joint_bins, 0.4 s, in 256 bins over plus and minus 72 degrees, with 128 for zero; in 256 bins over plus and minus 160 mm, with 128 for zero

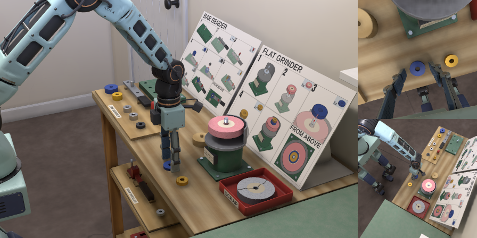R joints 4 40 14 104 -14 37 -158, 516 62 28, 0 0 -100, -6 -100 0, 66. Torso joints 357. Base. Camera 47 -1066 798, 36 81 -46, 91 -41 -2

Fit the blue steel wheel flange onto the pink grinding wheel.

128 129 128 128 128 127 128 59 128 128 128 128
